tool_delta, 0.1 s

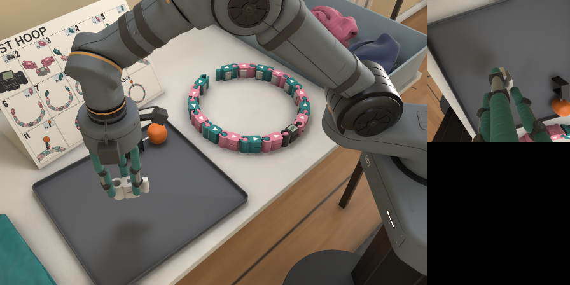R -162 641 480, 0 100 0, -92 0 39, 41. Base. Camera 766, 2 73 68, 100 -3 0

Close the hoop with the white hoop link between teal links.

R437503496500500534487 B500500500
